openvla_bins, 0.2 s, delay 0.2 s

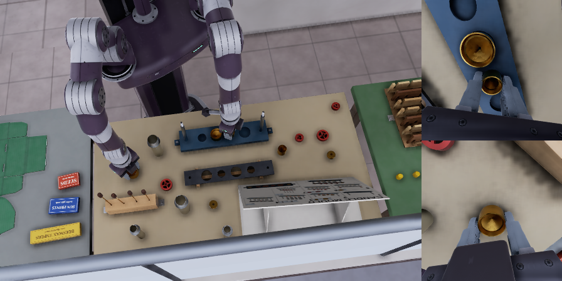R -297 113 1426, 5 39 92, -62 73 -28, 44. L 75 -32 1458, 5 40 92, 39 -85 35, 32. Base. Camera 2162, -5 -40 -91

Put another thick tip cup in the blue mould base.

128 128 128 128 128 128 91 128 128 128 128 128 128 127 128 128 128
